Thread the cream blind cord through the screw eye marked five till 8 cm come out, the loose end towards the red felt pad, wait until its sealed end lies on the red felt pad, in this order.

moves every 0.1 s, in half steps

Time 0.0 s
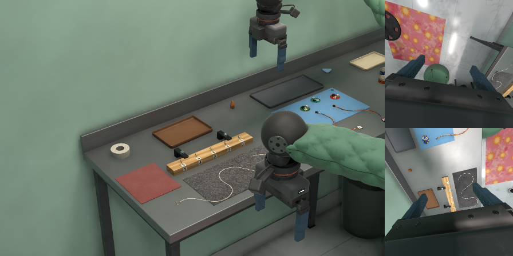C532 R552716673500600500558500418110e638667766 L542725503500600500442500582110e661688462

R504498500500500500460 L504498500
R504502498500492500460
R502510494500482500460
R502524490500464500460
R501536484500446500460
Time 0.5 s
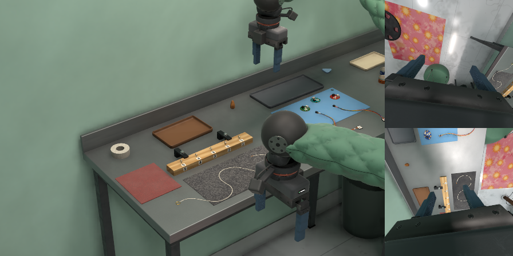C532 R552720672500600500572500430057e635671767 L542725503500600500442500582110e661688462

R501548480500428500460
R501556476500416500465e444576512
R501562474500410502500
R501562474500408502500
R501562474500408500500
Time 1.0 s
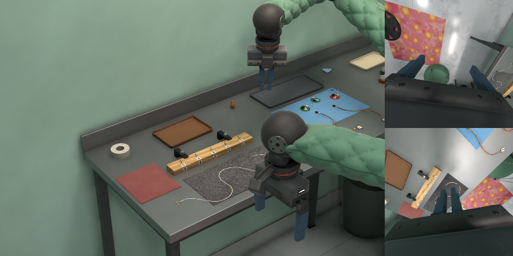C532 R552735666500600500600500499011e622689770 L542725503500600500442500582110e661688462

R501564474500408500500
R501562474500408500500
R503562472500406500500
R501564472500408500500
R501564474500410502500
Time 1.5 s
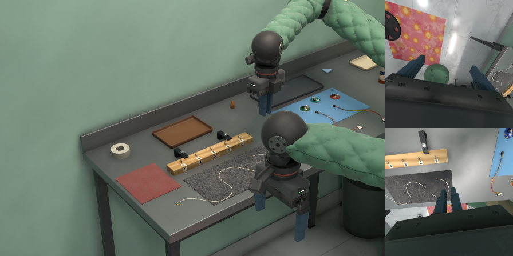C532 R551751660501600500574500568011e612705769 L542725503500600500442500582110e661688461

R501568474500410502500
R501572476500414500500
R501572478500426500500
R501566482500444500500
R501550486500464502500
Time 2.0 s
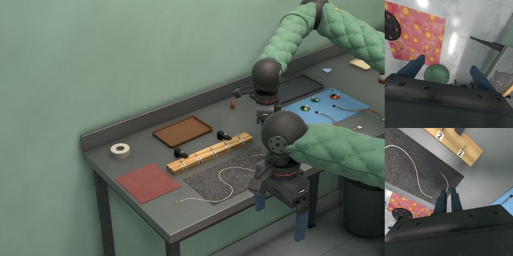C532 R551769654501600500514500599011e605713767 L542725503500600500442500582110e661688462

R502530492500482502500
R504512498500494500500
R504502500500498500500
R502498500
hold
hold
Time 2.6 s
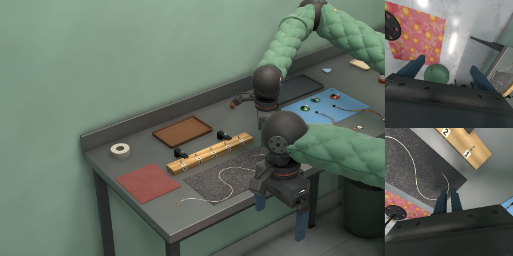C532 R551774653500600500505500600011e604714766 L542725503500600500442500582110e661688461

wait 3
R504494498
hold
hold
R504496500
hold
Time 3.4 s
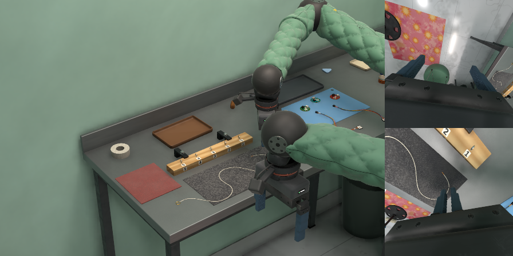C532 R551774653500600500505500600011e604714766 L542725503500600500442500582110e661688462

R502498500
R500510500
R496522500
R494534500
R494542500
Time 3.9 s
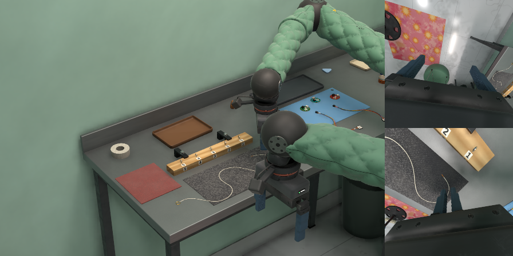C532 R550778653500600500505500600011e604715766 L542725503500600500442500582110e661688462

R498538498
R502522498
R502508500
hold
hold
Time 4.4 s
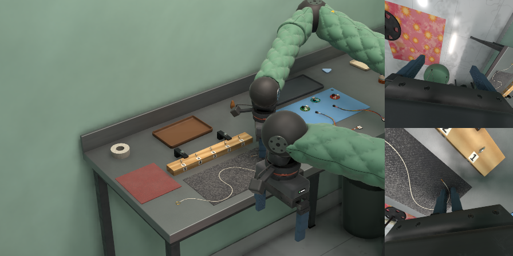C532 R549784653500600500505500600012e603715766 L542725503500600500442500582110e661688461

R502500500500500500497
hold
hold
R502500500500500500497
hold
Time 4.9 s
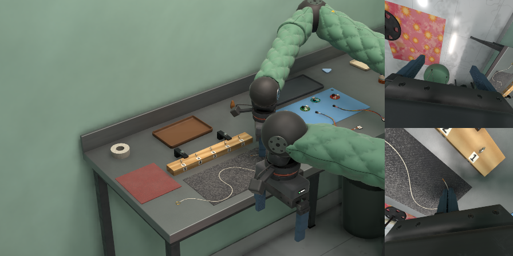C532 R549784653500600500505500600001e603715766 L542725503500600500442500582110e661688462

hold
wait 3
R498490498500498500500
R488478496500494500500
R470462493500490500500
R451452488500484498500
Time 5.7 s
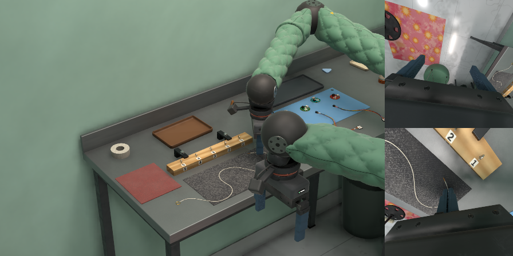C532 R546780653500600500501500600001e602718765 L542725503500600500442500582110e661688462

R433460483502476494500
R417476479502470490500
R407488478502468488500
R405492480504468488500
R407492480506468488500 L504496498
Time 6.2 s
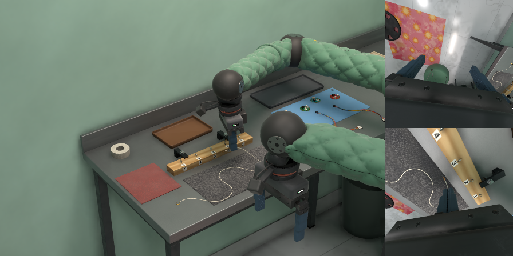C532 R524774648509600502476501597001e585745751 L542725504500600500442500582110e661688462

R409490478506468490500e428582407
R425490481506472492500e443532426
R437490487504478494500e458494450
R448492490504482496500e466472463 L504498502
R448498494504486498500e473476469 L504498502
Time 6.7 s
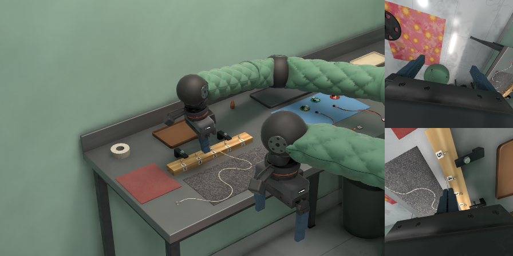C532 R505773644517598508455500589001e571752734 L542725503500600500442500582110e661688461

R450506498502490498500e475490467
R460508502e483498477 L502498500
R478506501500498500500e489494486
R492502500
R500498500
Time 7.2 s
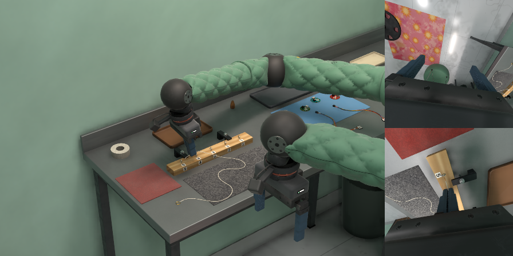C532 R496775644518598510450500587001e568749730 L542725503500600500442500582110e661688461

R502496500
hold
hold
hold
R502496498
R500496496e496496494
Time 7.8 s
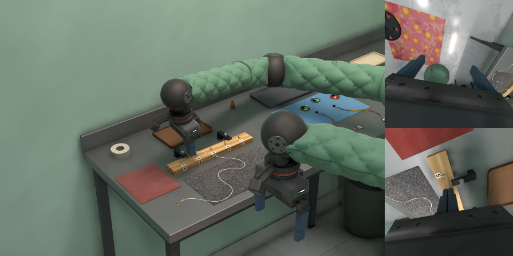C532 R496775644518598510450500587001e567749730 L542725503500600500442500582110e661688461

R498498494e494492492
R494500494e494492492
R492502492
R492502492
R492502492
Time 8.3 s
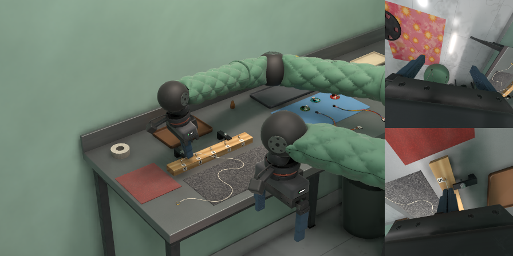C532 R494776642518598510450500587001e566747729 L542725503500600500442500582110e661688461

R492502492e489498484
R492502492e492492488
R492500492e492490488
Re494498490
R498498496
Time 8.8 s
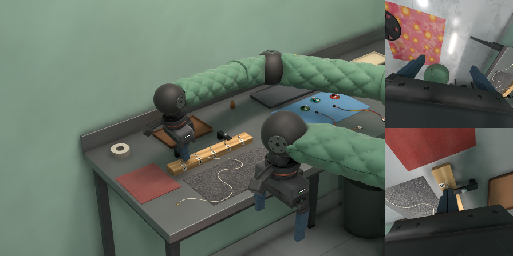C532 R491777640518598510450500587001e565745727 L542725503500600500442500582110e661688461

hold
hold
R502496500
hold
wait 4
R502498500500500500511
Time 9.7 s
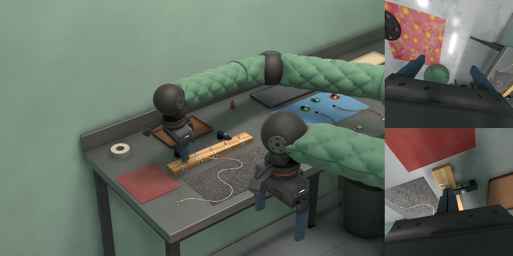C532 R491777640518598510450500587001e565745727 L542725503500600500442500582110e661688461

hold
hold
R504496498
R504494498500500502500
R500490498498498504500
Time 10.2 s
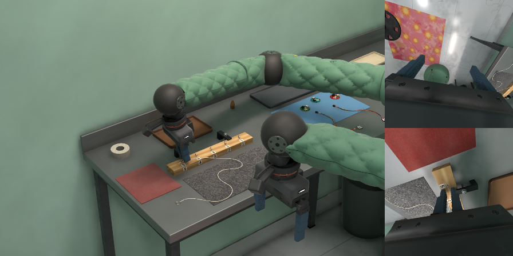C532 R491777640517598510450500587012e565745727 L542725503500600500442500582110e661688461

R496484496496496506500
R490486492491492514500
R486492489487488523500
R486498491487488523500
R490498490491492516500
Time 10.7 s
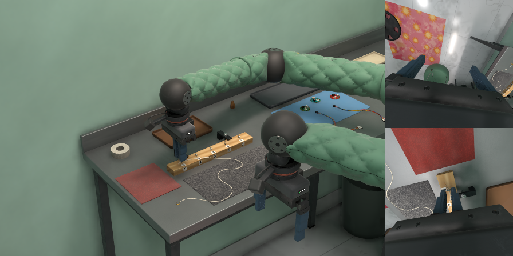C532 R487775638502600502443500582012e567744730 L542725503500600500442500582110e661688461

R494498494494496508500
hold
R502498500
hold
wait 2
R500498494500498500500
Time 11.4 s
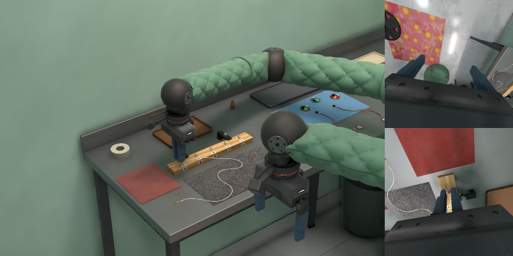C532 R487775638500600500442500582012e567744731 L542725503500600500442500582110e661688461

R498500488500494500500
R498506488
R500512492500496500500
R502514496
R502512498
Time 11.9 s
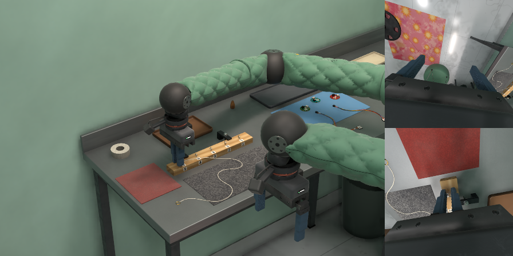C532 R486778636500600500440500580012e566745729 L542725503500600500442500582110e661688461

hold
R502500500
R502498500500498502497
hold
R504496498500500500500
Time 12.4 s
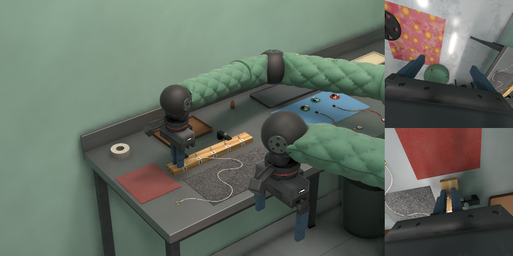C532 R486779636500600500439500579008e567745730 L542725503500600500442500582110e661688461

R504496498500500500497
R502496500
R502496500500500500497
hold
hold
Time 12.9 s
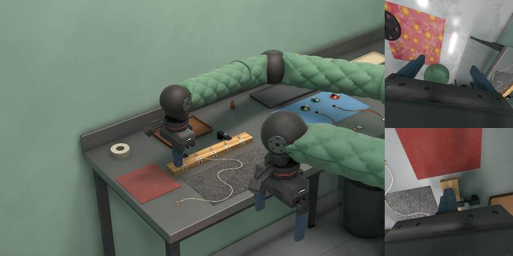C532 R486779636500600500439500579000e567745730 L542725503500600500442500582110e661688461

hold
R502498500
hold
hold
hold
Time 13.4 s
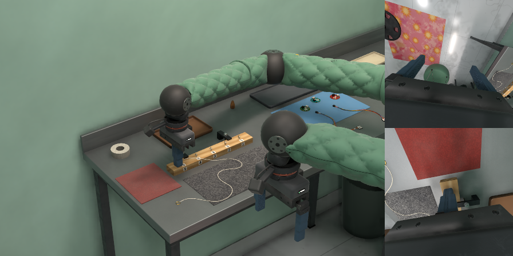C532 R486779636500600500439500579000e567745730 L542725503500600500442500582110e661688461

hold
R498494496
R490492490
R475492483500502500500
R463494477500506500500
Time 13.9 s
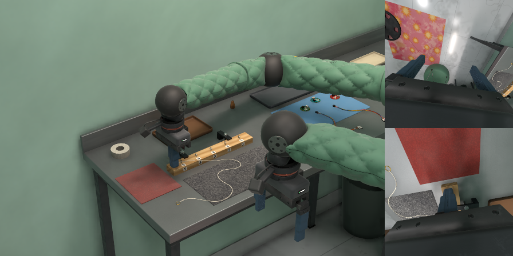C532 R482778633500600500440500580000e565746727 L542725503500600500442500582110e661688461

R459498474
R459504472500504502500
R463512475
R469520477
R477518481
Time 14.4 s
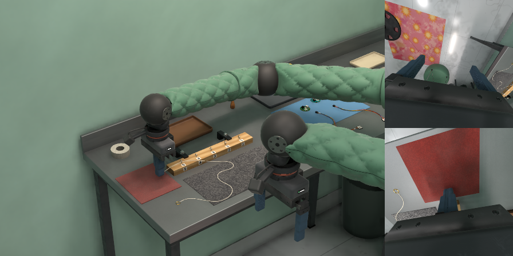C532 R472781627500600500442500581000e559749716 L542725503500600500442500582110e661688461

R486512489
R496504494
hold
hold
R502496500
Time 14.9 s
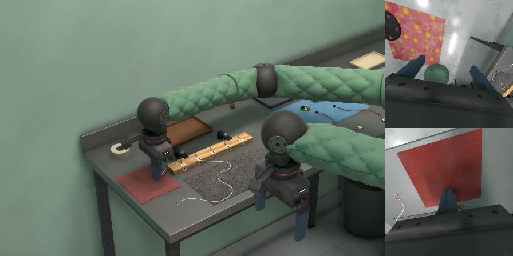C532 R470783626500600500442500581000e558750714 L542725503500600500442500582110e661688461

hold
hold
hold
hold
hold
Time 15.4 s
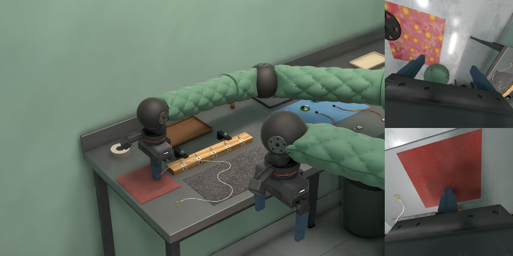C532 R470783626500600500442500581000e558750714 L542725503500600500442500582110e661688461

R502496500500500500534
hold
hold
hold
hold
hold
